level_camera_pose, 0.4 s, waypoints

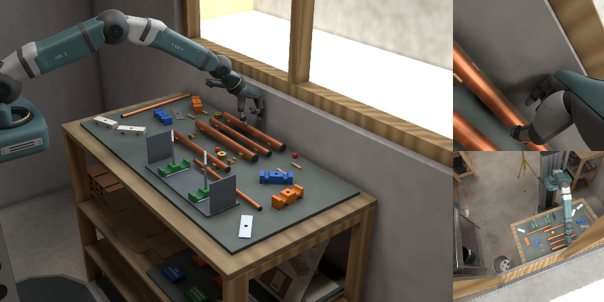R 82 783 1674, 12 98 -17, 80 0 60, 26, tips 15 18 124, 15 75 126, 7 43 74. Base. Camera 853, 0 47 88, 100 1 0
R521696669512598483580500560026t500500500i500500500m500500500 B500500500

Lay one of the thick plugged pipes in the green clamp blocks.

R521700669512598483580500560015t500506500i500494499
